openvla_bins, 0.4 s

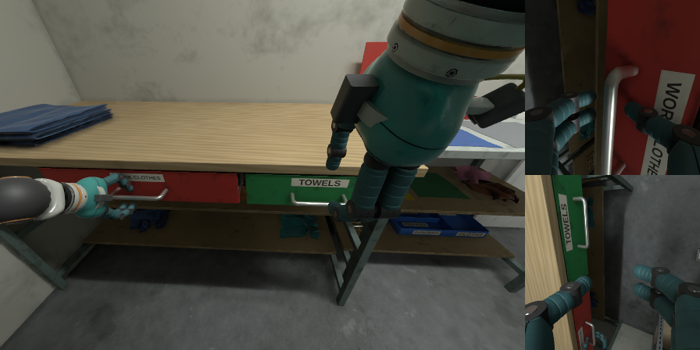R 97 9 234, -3 53 85, 2 85 -53, 46, tips 0 -32 145, 12 31 146, -12 31 146. L -377 60 526, 3 9 100, 2 -100 9, 31, tips 0 22 143, 12 -26 147, -12 -26 147. Base. Head 0 33. Camera 1055, 0 -84 -54

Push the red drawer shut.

128 128 128 128 128 128 93 128 128 128 128 128 128 128 128 128 128 127 121 128 128 128 102 128 132 129 128 128 128 128 128 128 128 128 128 128 128
